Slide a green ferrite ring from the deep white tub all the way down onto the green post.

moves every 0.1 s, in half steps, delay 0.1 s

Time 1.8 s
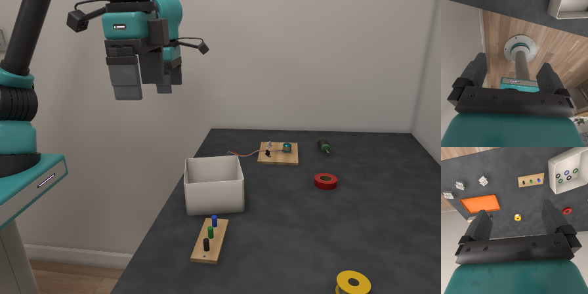C523 R468530382501600500515500599094 L463553486500600500484500401094

hold
R502504504500492500500
R505510511501482502500
R513522525500460504500
R522536538501436506500
R527546549499418507500
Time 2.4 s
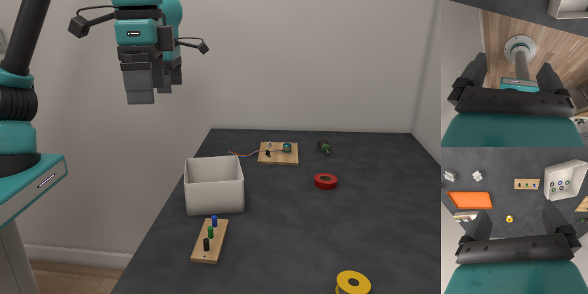C523 R471534387498600500485500599094 L463553486500600500484500401094

R530552554497408508500
R531556556496402509500
R532556555495402507500
R535554556494402505500
R534554554493402504500
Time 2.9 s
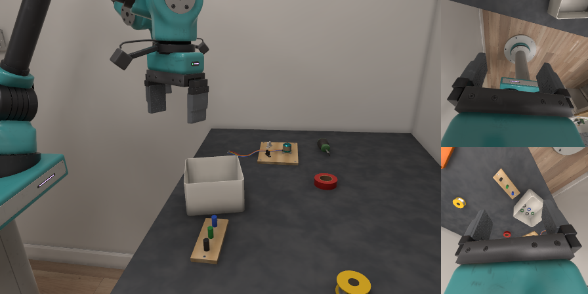C523 R480549403494599491412499548094 L463553486500600500484500401094

R535556556493400504500
R535556556492400502500
R536554558493402499500
R536554558492402497500
R536556558493402495500
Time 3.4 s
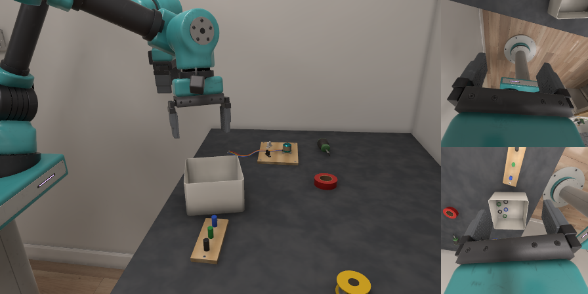C523 R489563417505598482406498465094 L463553486500600500484500401094

R537554560495400494500
R537556560496404493500
R536562558495408491497
R531566552498416492500
R524570544501430493500
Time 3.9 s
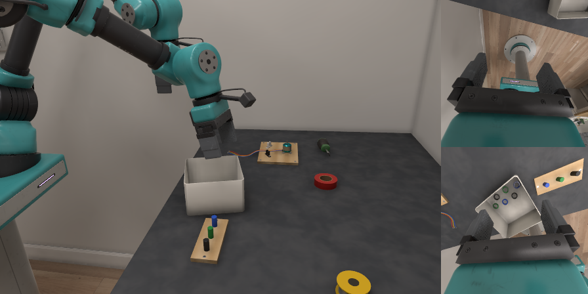C523 R499580433524596490471498404091 L463553486500600500484500401094

R518560531502450495500
R511540517501470497500
R505520506501486497500
R502510504502494499500
hold
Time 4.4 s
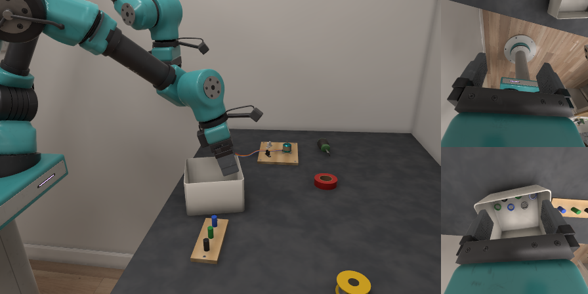C523 R502592440529596500506498400091 L463553486500600500484500401094

R500500500500500500500
hold
R500500500
hold
R500506500
R501516502
R502534504
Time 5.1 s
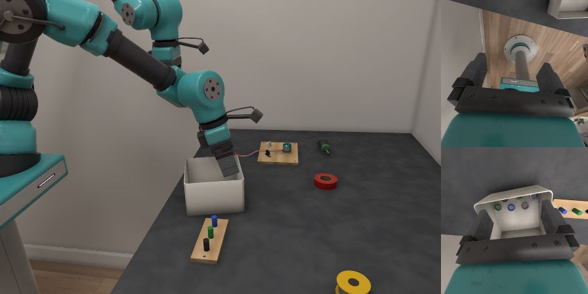C523 R502593440529596500506498400091 L463553486500600500484500401094

R503550505
R502562508
R502566508
R503556505
R501540502
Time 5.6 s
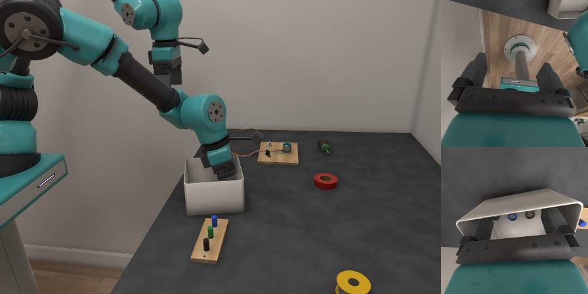C523 R503608441529596500506498400091 L463553486500600500484500401094

R500524500
R500516500
R498510501
R493504499
R484502495
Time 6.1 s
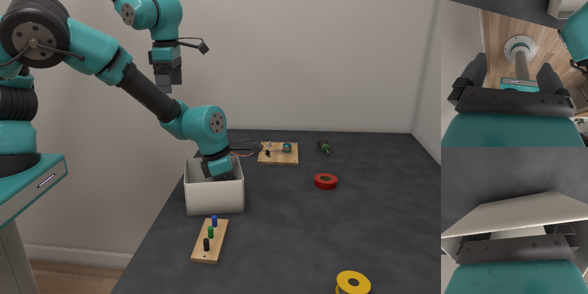C523 R503613442529596500505499400091 L463553486500600500484500401094

R477502489498500501490
R476500488
R475500486500500500482
R477502485
R479502486500500500489
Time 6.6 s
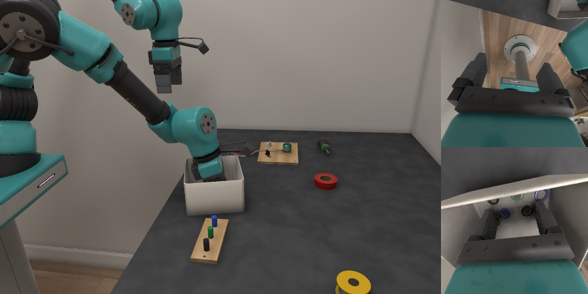C523 R496613438529596500505499400071 L463553486500600500484500401094

R486496489
R494486496499500503500
R495488507499500512500
R488498515500500522496
R480506522499498530500
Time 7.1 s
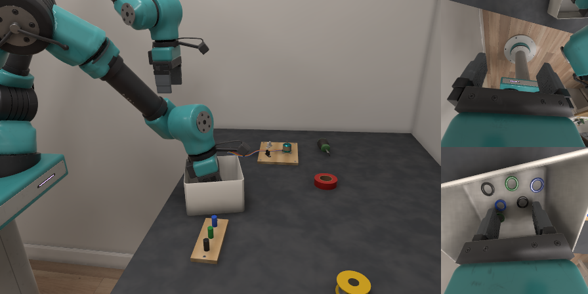C523 R493611438521598500505499400057 L463553486500600500484500401094

R477506525500498531495
R480506522500500527500
R488504515498500519500
R493502508498500510500
R497500504500500504500
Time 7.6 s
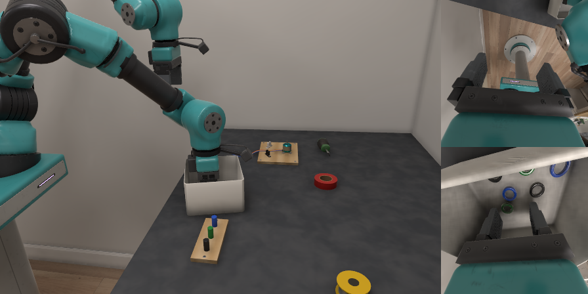C523 R488613443501600500506499400052 L463553486500600500484500401094

R500500500
hold
hold
R500502500
R501508502
R501510502
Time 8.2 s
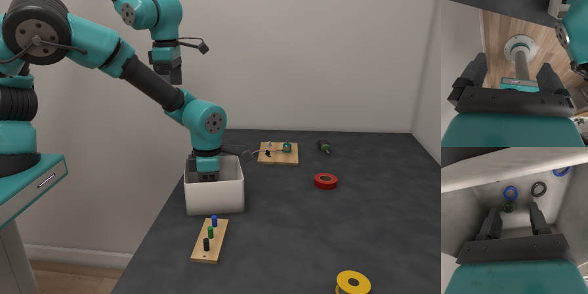C523 R488613443500600500506500400052 L463553486500600500484500401094

R500510500500500500463
hold
R499504498
hold
hold
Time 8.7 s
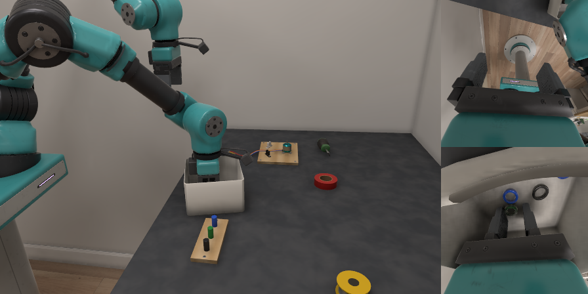C523 R488615443500600500506500400022 L463553486500600500484500401094

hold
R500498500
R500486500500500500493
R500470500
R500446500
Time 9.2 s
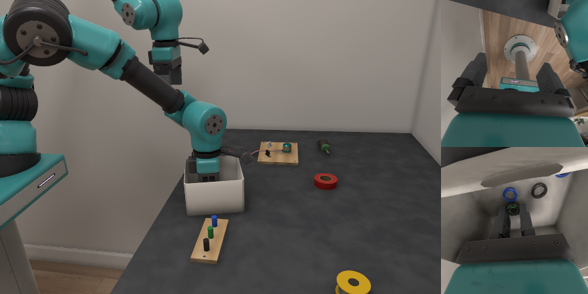C523 R488613443500600500506500400021 L463553486500600500484500401094

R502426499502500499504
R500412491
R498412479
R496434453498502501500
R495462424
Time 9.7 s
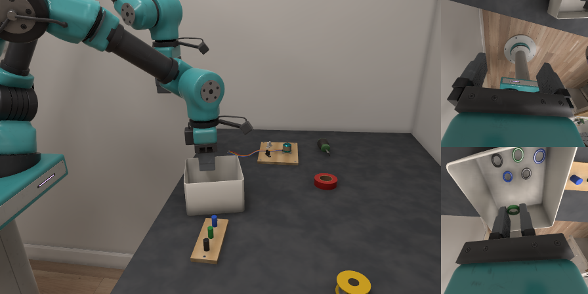C523 R488592440501600500506500400021 L463553486500600500484500401094

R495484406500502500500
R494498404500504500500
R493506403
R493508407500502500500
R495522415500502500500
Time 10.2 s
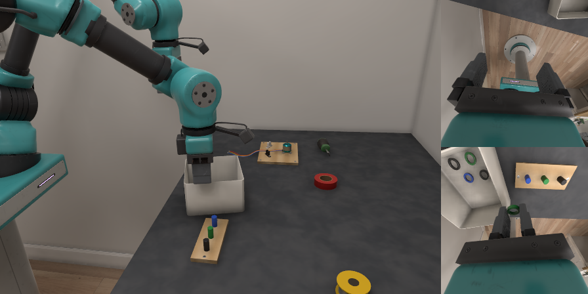C523 R486589414500600500504500400021 L463553486500600500484500401094

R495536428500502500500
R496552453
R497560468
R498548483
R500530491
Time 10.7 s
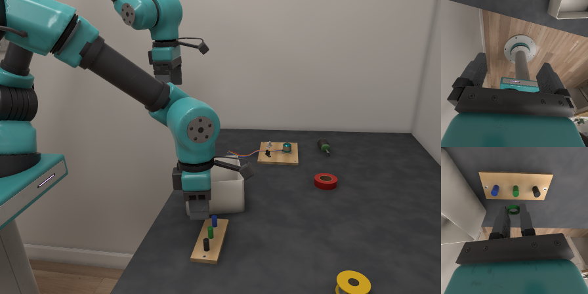C523 R485602399500600500503500400021 L463553486500600500484500401094

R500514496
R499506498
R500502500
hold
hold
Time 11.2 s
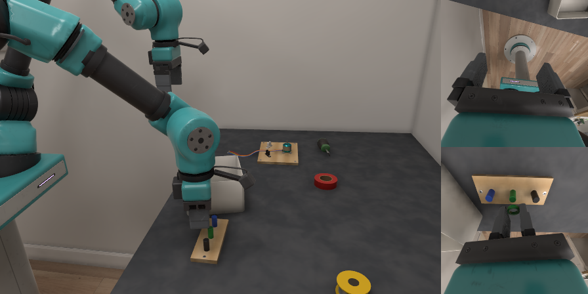C523 R485605398500600500503500400021 L463553486500600500484500401094

hold
R504500500498500505500
R506500499499500512500
R507502501501500515500
R507504501499500516500
R509504500499500516500
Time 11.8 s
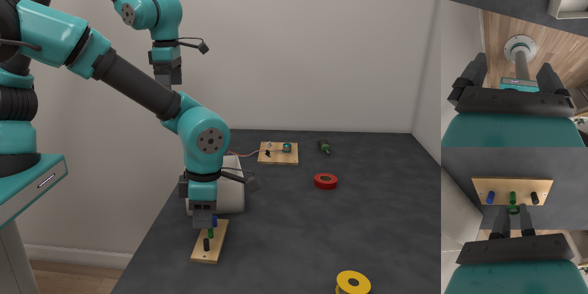C523 R487605398490600500502500400021 L463553486500600500484500401094

R508502498499500516500
R506502499497500513500
R504506500498500510500
R503510501
R500512500501500502500
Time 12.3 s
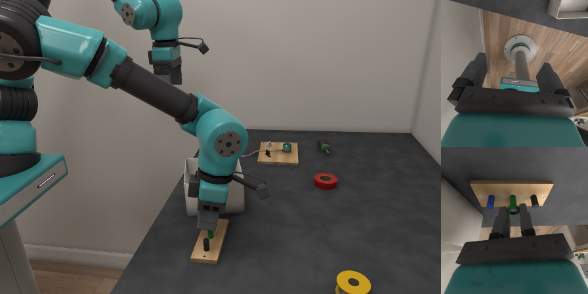C523 R489606398480598499502499400021 L463553486500600500484500401094

R500510500
R502510499
R500512500500500496500
R500512500499500494500
R500510500501500493500
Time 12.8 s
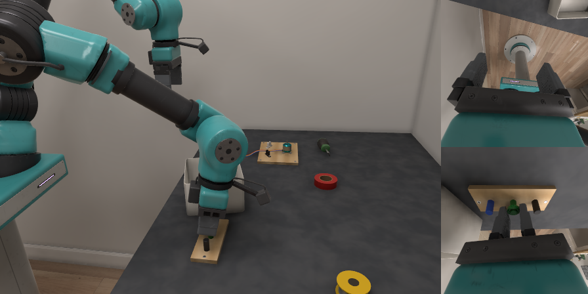C523 R488609398481598499502499400021 L463553486500600500484500401094

R500510500501500493500
R500510500501500493500
R500512500501500493500
R500512500499500494500
R500510500500500496500
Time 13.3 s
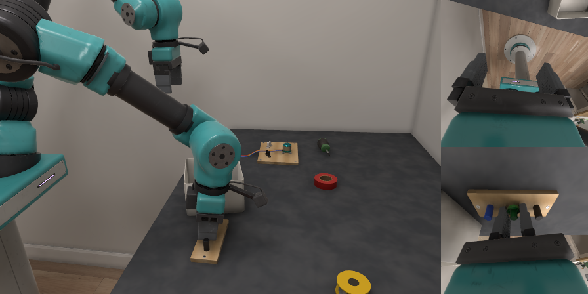C523 R489612398487599499502500400021 L463553486500600500484500401094

R500506500501500497500
hold
hold
R500500500500500500510
hold
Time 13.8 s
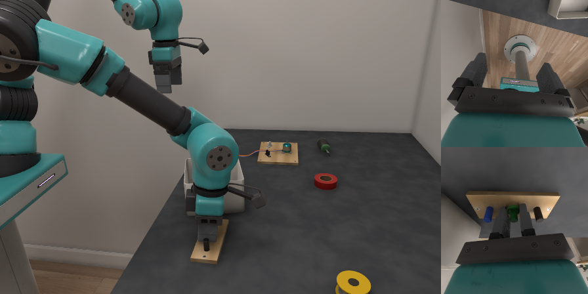C523 R489613398489599500502500400022 L463553486500600500484500401094

R500500500500500500503
hold
R500494500
R500482500
R500464500
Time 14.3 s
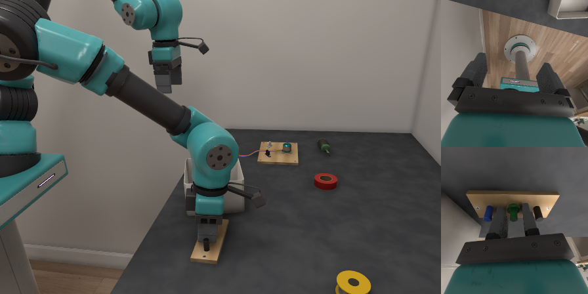C523 R488611398489599500502500400029 L463553486500600500484500401094

R502444499
R502430499
R500424500
R500434500500500500531
R500456500
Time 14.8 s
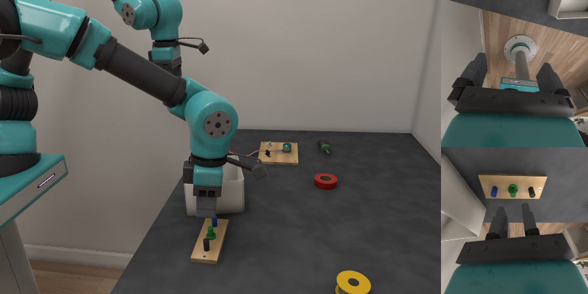C523 R489595398490599500503500400029 L463553486500600500484500401094

R500478500
R500492500
hold
hold
hold
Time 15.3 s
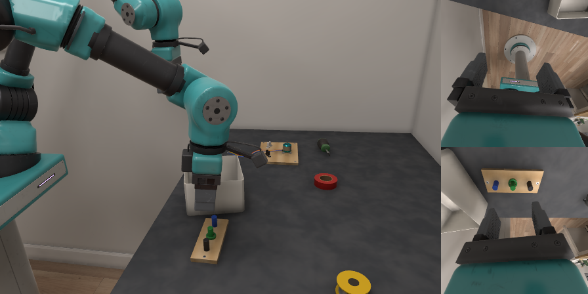C523 R489591398489599500502500400060 L463553486500600500484500401094

hold
hold
hold
hold
hold
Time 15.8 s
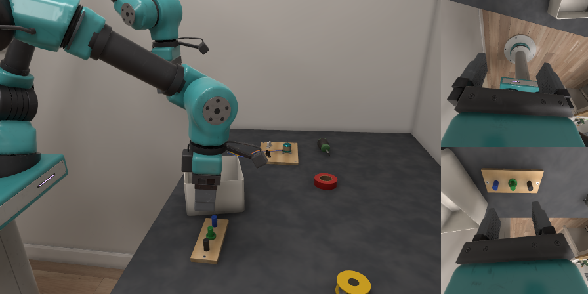C523 R489591398489599500502500400060 L463553486500600500484500401094

hold
hold
hold
hold
hold
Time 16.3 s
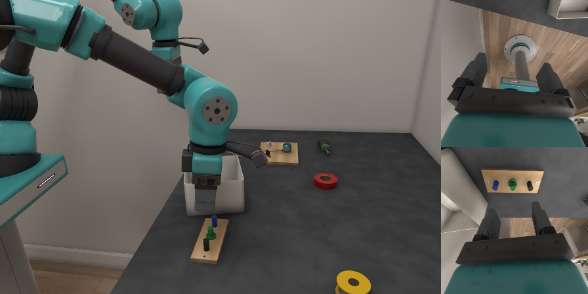C523 R489591398489599500502500400060 L463553486500600500484500401094

done
